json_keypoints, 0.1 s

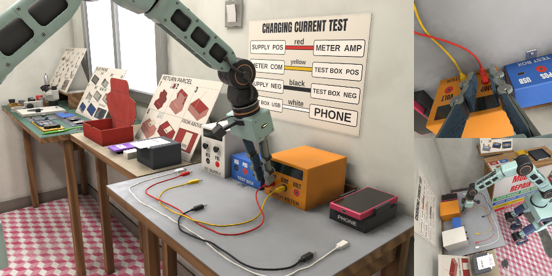R 692 -79 822, 35 -1 -94, 0 100 -1, 23. Base. Camera 47 -700 1152, 58 77 -25, 80 -60 -1
{"arm": {"points": [650.3, -78.0, 935.1, 691.7, -100.3, 822.6, 691.8, -57.2, 822.3]}, "base": [0.0, 0.0, 0.000]}

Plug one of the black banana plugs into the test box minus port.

{"arm": {"points": [611.7, -67.8, 948.2, 655.3, -90.5, 836.6, 655.4, -47.4, 836.2]}}
